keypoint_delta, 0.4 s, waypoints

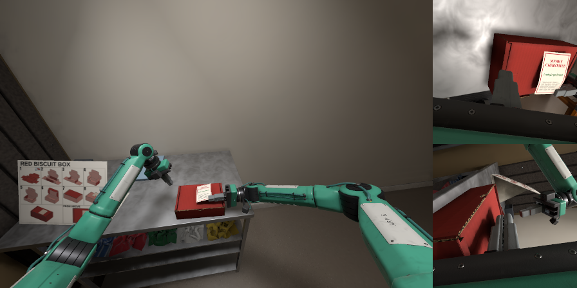R -26 577 445, -99 5 -11, -5 -100 -1, 0. L -229 539 510, 41 91 3, 91 -41 8, 0. Base. Camera 1540, 0 52 85, 100 0 0

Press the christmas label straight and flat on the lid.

R500500500501505500501496500 L622511514486508498485506498 B500500500
